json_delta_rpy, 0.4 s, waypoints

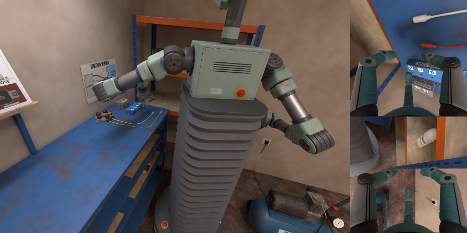R 200 -316 838, 55 25 -80, 64 -74 21, 59, tips 0 -38 146, 32 19 147, -32 19 147. L 453 366 925, 51 -7 -86, -86 6 -51, 62, tips 0 39 146, 34 -19 146, -34 -19 146. Base. Camera -654 284 1427, 87 -12 -48, -9 -99 9

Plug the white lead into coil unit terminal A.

{"right": {"position": {"x": 0.4, "y": -0.3, "z": -0.2}, "thumb": {"thumb_x": 0.0, "thumb_y": -0.8, "thumb_z": 0.8}, "index": {"index_x": 0.0, "index_y": 0.6, "index_z": 0.1}, "middle": {"middle_x": -1.1, "middle_y": 0.4, "middle_z": -0.1}}, "left": {"position": {"x": -29.7, "y": -30.9, "z": -14.1}, "rotation": {"roll": -0.3, "pitch": 17.5, "yaw": 22.6}, "grip": 0.42, "thumb": {"thumb_x": 0.0, "thumb_y": -0.8, "thumb_z": 0.4}, "index": {"index_x": -0.6, "index_y": 0.7, "index_z": 0.2}, "middle": {"middle_x": 0.6, "middle_y": 0.7, "middle_z": 0.2}}, "base": {"forward": -0.2, "left": 0.0, "turn_left": 0.0}}
